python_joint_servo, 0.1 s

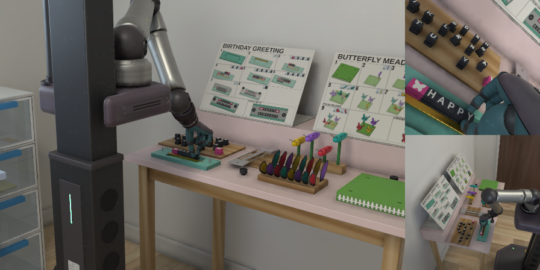R joints -34 74 -28 130 -9 -57 41, 404 13 30, 2 1 -100, 100 -1 2, 3, tips 15 34 124, 16 58 125, 6 46 63, -10 43 56, -22 42 51. Torso joints 770. Base. Camera -1005 -1055 589, 77 57 -27, 60 -80 2
arm.servo_j([-0.586, 1.286, -0.496, 2.271, -0.156, -0.987, 0.723])
arm.gripper.move(0.003)
arm.move_thumb(0.015, 0.034, 0.124)
arm.move_index(0.016, 0.058, 0.125)
arm.move_middle(0.006, 0.046, 0.063)
arm.move_ring(-0.010, 0.043, 0.056)
arm.move_little(-0.022, 0.042, 0.051)
torso.move(0.770)
base.move(0.000, 0.000, 0.000)

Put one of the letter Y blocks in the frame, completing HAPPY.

arm.servo_j([-0.582, 1.271, -0.498, 2.260, -0.182, -0.944, 0.730])
arm.gripper.move(0.000)
arm.move_thumb(0.017, 0.045, 0.121)
arm.move_index(0.018, 0.046, 0.121)
arm.move_middle(0.006, 0.045, 0.063)
